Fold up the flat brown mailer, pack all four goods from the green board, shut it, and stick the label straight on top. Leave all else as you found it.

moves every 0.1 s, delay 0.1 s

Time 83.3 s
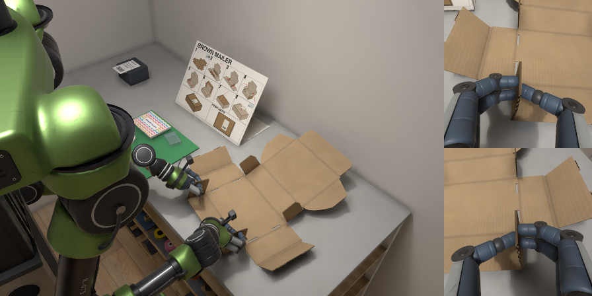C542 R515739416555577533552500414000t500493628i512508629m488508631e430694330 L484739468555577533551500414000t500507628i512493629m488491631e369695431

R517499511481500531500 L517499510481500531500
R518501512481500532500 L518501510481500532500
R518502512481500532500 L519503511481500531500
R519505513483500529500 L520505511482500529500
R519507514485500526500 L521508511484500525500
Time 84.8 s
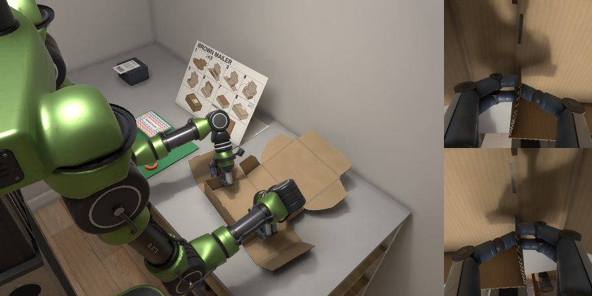C542 R532748426491599493552499414000t500493628i512507631m488509628e476695365 L501747477490599495551501414000t500507627i512493631m488491628e421695456

L501502499
Lt500489493i500511493m500512495
R499501501 Lt500497498i500503498m500504499
Rt500516488i500484487m500484492 Lt500501500i500499500m500499500
Lt500502500i500498500m500498500
Lt500503500i500497500m500497500
Lt500505500i500495500m500496500
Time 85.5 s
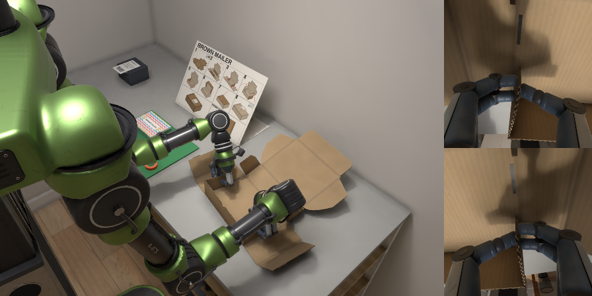C542 R532748426491599493552499414000t500493628i512507631m488508629e476696365 L501748477491599495551500414001t500509628i512492631m488489628e421695456

Lt500508501i500492499m500493501
Rt500515489m500485492 Lt500506501i500494499
Lm500497502
Lt500501501m500501501
L499497500500500499500t500501501
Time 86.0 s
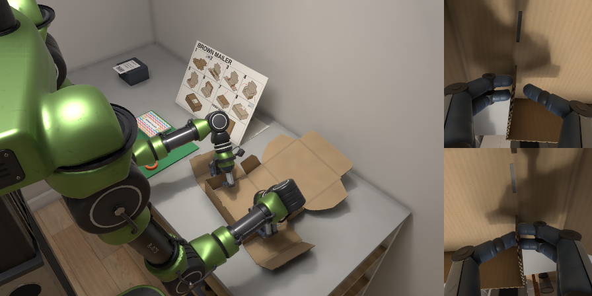C542 R532747426491599494552499414000t500493628i512507631m488508629e476696365 L501748477491599495551500414016t500516629i512484630m488483630e420695456

L499487500502500495500
L500476499503500490500
L502468497502499483500
Rt500515490i500483486m500485493 L506467495500499478500
L513472494497498474500
